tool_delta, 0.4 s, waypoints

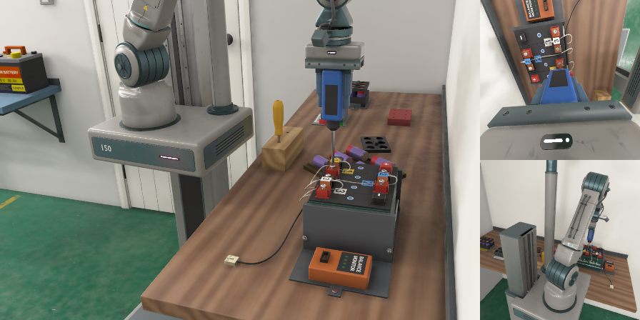R 180 293 954, 0 100 -1, -91 1 41, 42. Base. Camera 583, -2 40 92, 100 6 0

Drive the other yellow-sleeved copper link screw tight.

R501500509500500500490 B500500500
